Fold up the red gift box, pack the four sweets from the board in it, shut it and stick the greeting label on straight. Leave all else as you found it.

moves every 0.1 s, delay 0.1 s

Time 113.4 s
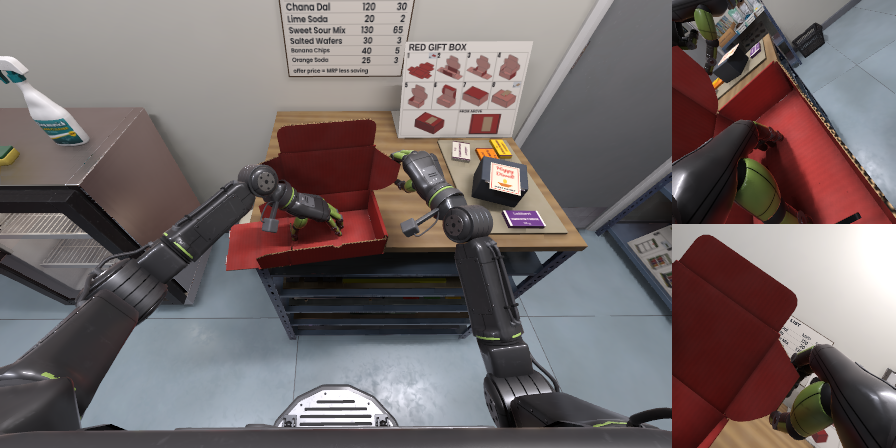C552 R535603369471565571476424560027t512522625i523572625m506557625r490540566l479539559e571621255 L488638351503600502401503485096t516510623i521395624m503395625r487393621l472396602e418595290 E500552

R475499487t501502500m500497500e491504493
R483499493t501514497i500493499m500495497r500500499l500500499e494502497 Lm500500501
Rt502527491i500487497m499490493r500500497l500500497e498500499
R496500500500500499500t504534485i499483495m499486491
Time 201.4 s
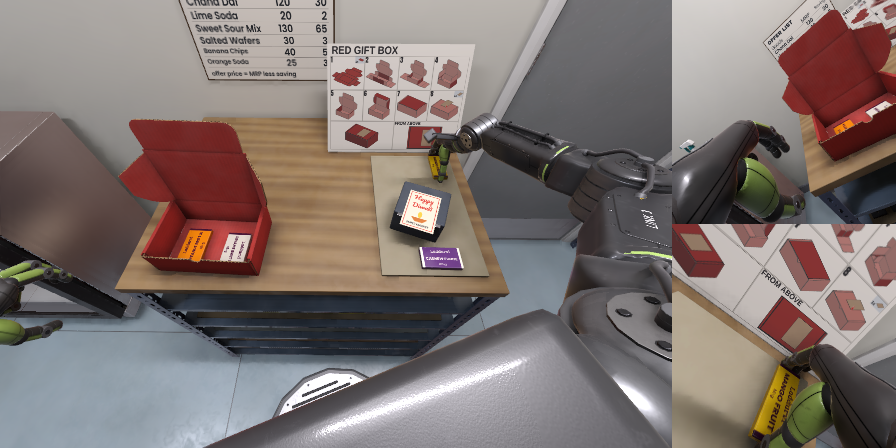C554 R579637404500600502502498600096t517486622i525600626m502598624r488612619l472609599e600566309 L390599284496591542507542410057t515489625i523417626m506417625r490460566l479461559e389571166 E480554

hold
Rt499512503m499494500
Ri500493502
hold
R500497498
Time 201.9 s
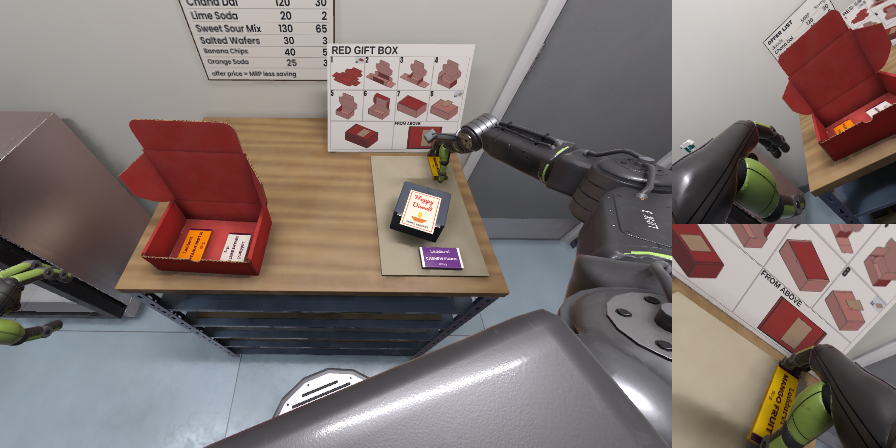C554 R579636404500600503502497600096t517484622i528597627m502596624r488612619l472609599e600566309 L390599285496591542507542410057t515489625i523417626m506417625r490460566l479461559e389571166 E480554

R500478498
R500455499
R500444499
R498446496
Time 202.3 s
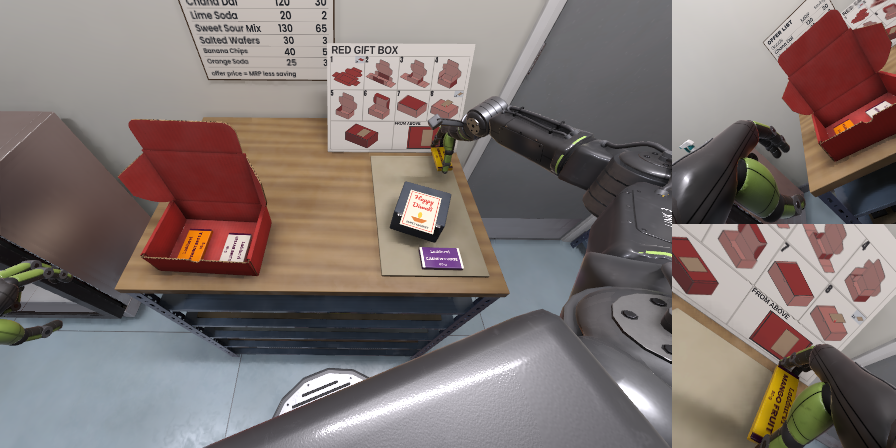C554 R579624404500600502502498600096t517485622i528597627m501596624r487612619l472609599e603563308 L390599284496591542507542410057t515489625i523417626m506417625r490460566l479461559e389571166 E480554

R488460487500497500500
R477477477500494500500
R469489468500491500500
R464496462500490500500
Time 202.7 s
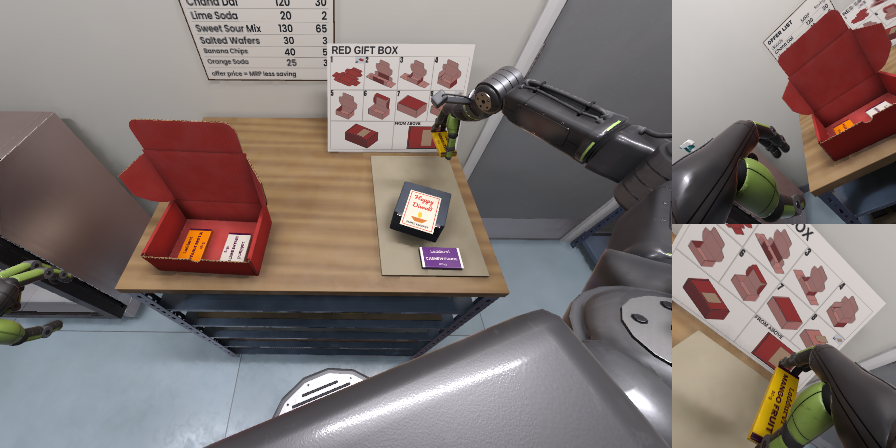C554 R572610397500600503496497600096t517485622i528597627m501596624r487612619l472609599e608557305 L390599284496591542507542410057t515489625i523417626m506417625r490460566l479461559e389571166 E480554

R463499461499490500500
R462499461499490500500e507494493
R461499461500490501500
R462499461500489501500
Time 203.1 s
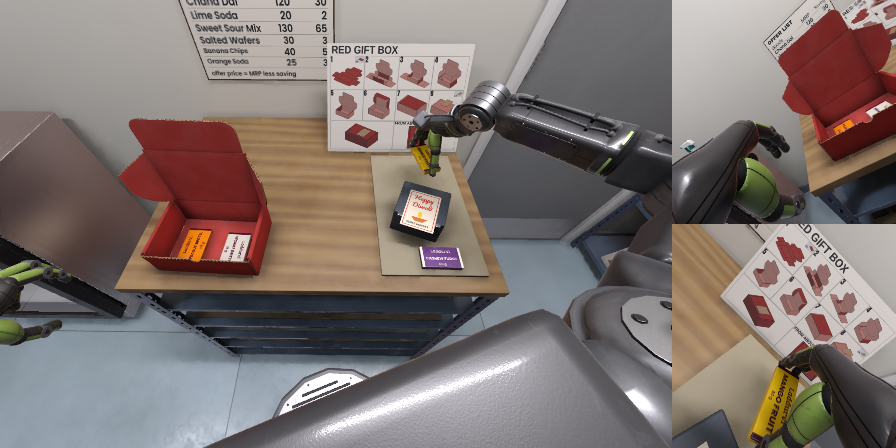C554 R555609380500600503481497598096t517485622i528597627m501596624r487612619l472609599e612555300 L390599285496591542507542410057t515489625i523417626m506417625r490460566l479461559e389571166 E480554

R462500461499489500500
R462499461499490500500
R462499461499490500500
R461499461500489500500
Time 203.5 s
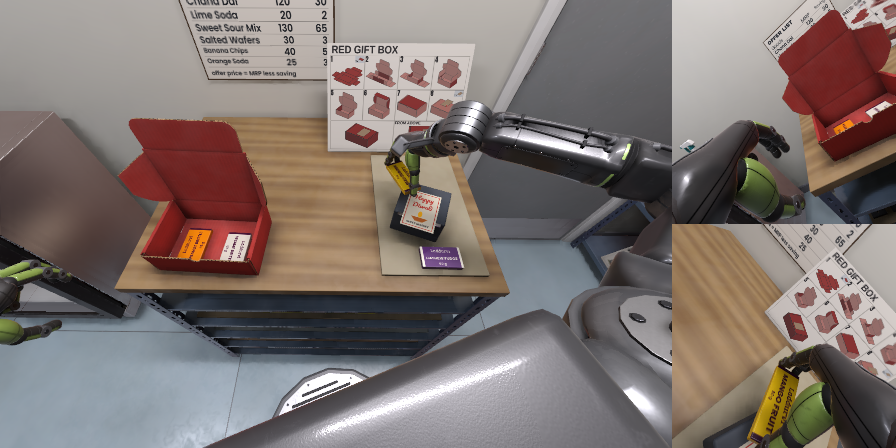C554 R538609363500600502465498594096t517485622i528597627m501596624r487612619l472609599e613555299 L390599285496591542507542410057t515489625i523417626m506417625r490460566l479461559e389571166 E480554

R462499462500489501500
R462499461499490501500
R462499461499490500500
R462499461500490500500e480507518
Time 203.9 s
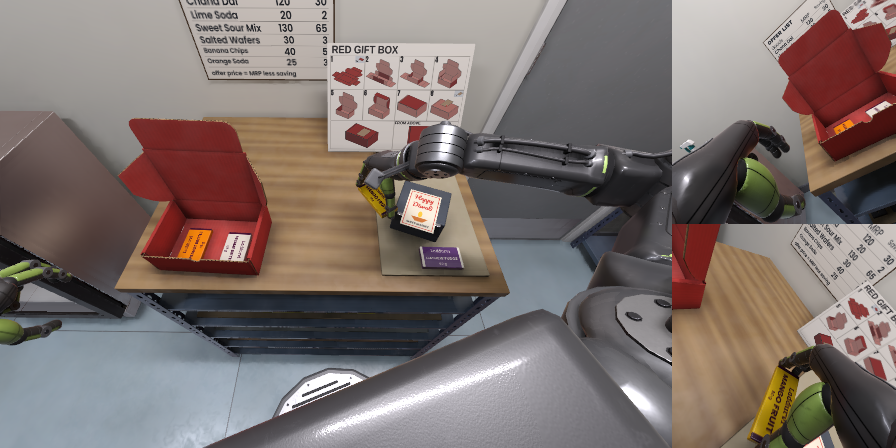C554 R521609346499600502451498587096t517485622i528597627m501596624r487612619l472609599e609558303 L390599285496591542507542410057t515489625i523417626m506417625r490460566l479461559e389571167 E480554

R462500461500489500500
R462499462500489500500
R461500464499490500500
R459499468499490500500
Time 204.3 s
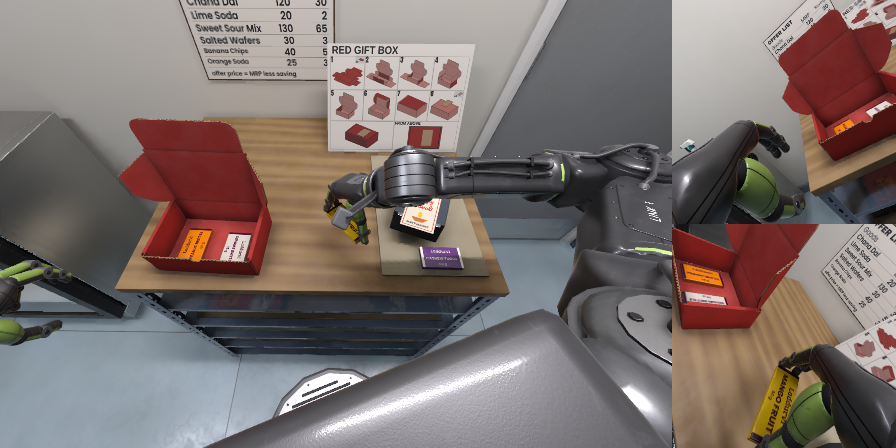C554 R504609329499600502437498578096t517485622i528597627m501596624r487612619l472609599e599563312 L390599285496591542507542410057t515489625i523417626m506417625r490460566l479461559e389571167 E480554

R457499473500489500500e456512522
R455499479500490500500e453508521
R452499485500490500500e450506518
R450498490500490501500e451504514
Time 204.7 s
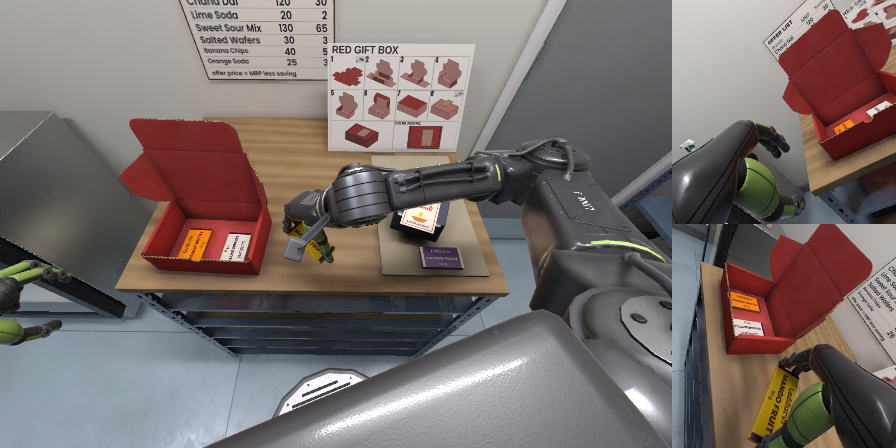C554 R484609319499600501426498567096t517485622i528597627m501596624r487612619l472609599e580568322 L390599285496591542507542410057t515489625i523417626m506417625r490460566l479461559e389571166 E480554

R449499496500490501500
R449499501500489500500
R450498507500489501500
R451498512500490501500
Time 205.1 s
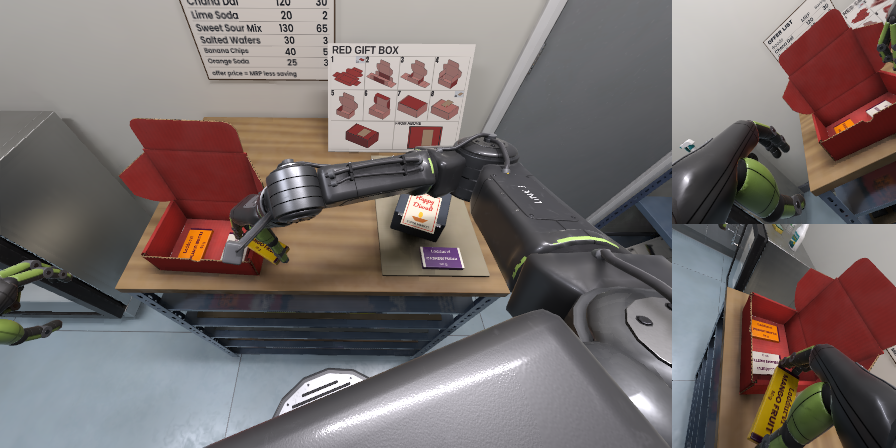C554 R461609318499600501416499554096t517485622i528597627m501596624r487612619l472609599e558569327 L390599285496591542507542410057t515489625i523417626m506417625r490460566l479461559e390571166 E480554

R452498517500490501500
R453498521500490501500
R456501523500490501500
R460504522501491501500
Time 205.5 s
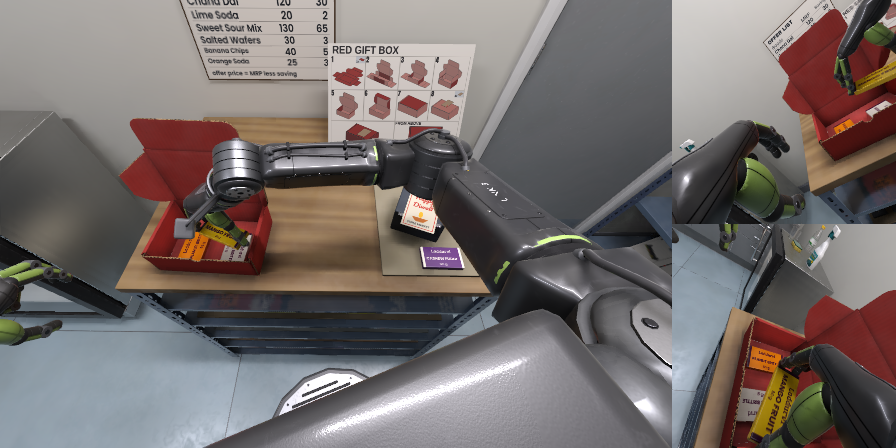C554 R439609326499600500409499540096t517485622i528597627m501596624r487612619l472609599e540568326 L390599284496591542507542410057t515489625i523417626m506417625r490460566l479461559e390571166 E480554

R470516517501493502500e473502493
R481529512500496502500
R492542507
R499547502501500501500
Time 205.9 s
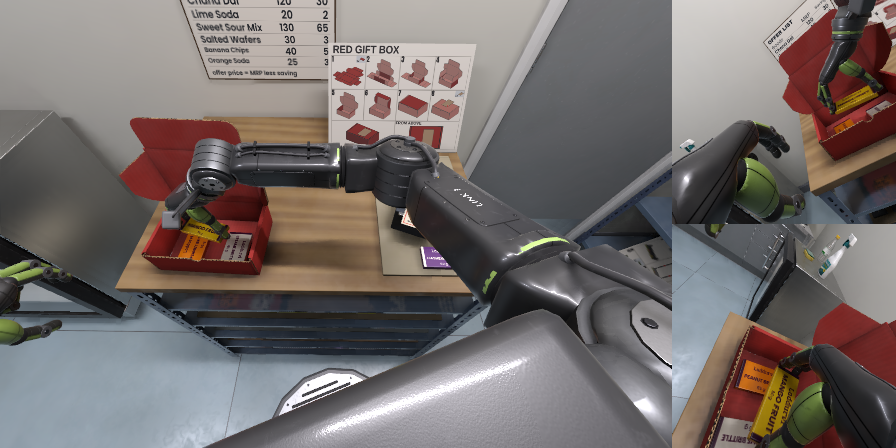C554 R427619332498600500405499532096t517485622i528597627m501596624r487612619l472609599e528568323 L390599284496591542507542410057t515489625i523417626m506417625r490460566l479461559e390571166 E480554

R503537501
R503521500
R502508500
hold
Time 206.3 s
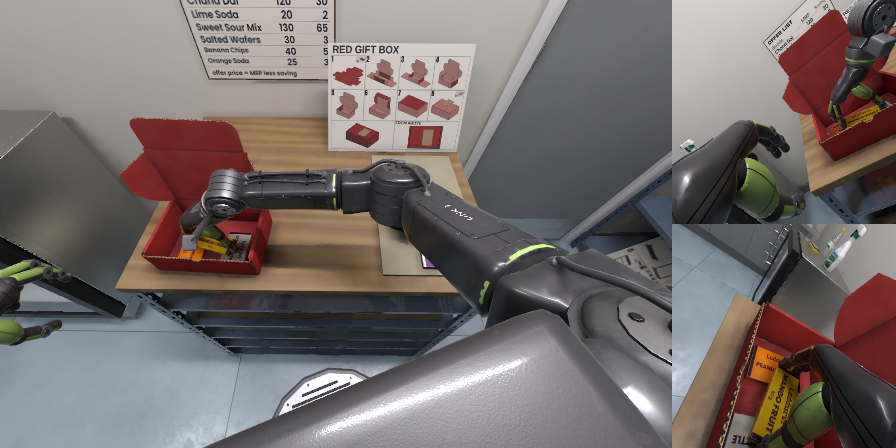C554 R427633333498600500405498532096t517485622i528597627m501596624r487612619l472609599e527577320 L390599284496591542507542410057t515489625i523417626m506417625r490460566l479461559e390571166 E480554

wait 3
R502499500
hold
R502499499
R502499499
hold
hold
R501501500
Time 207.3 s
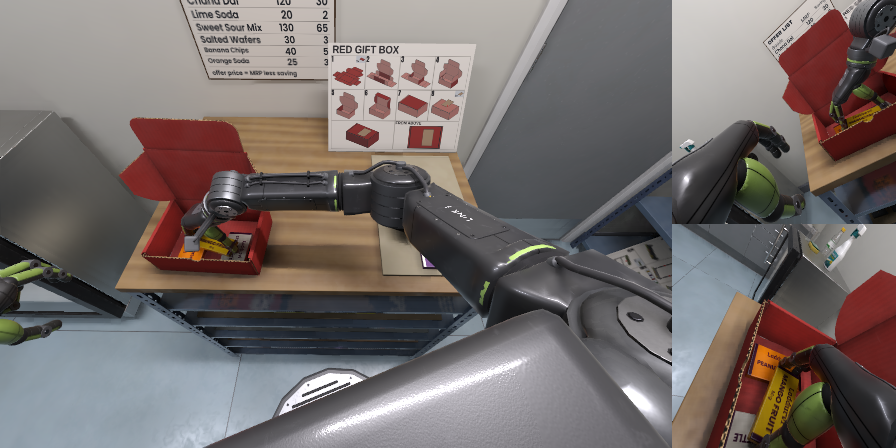C554 R427633333498600501405498532096t517485622i528597627m501596624r487612619l472609599e527577320 L390599284496591542507542410057t515489625i523417626m506417625r490460566l479461559e390571166 E480554

R501504500
R501503499
hold
hold
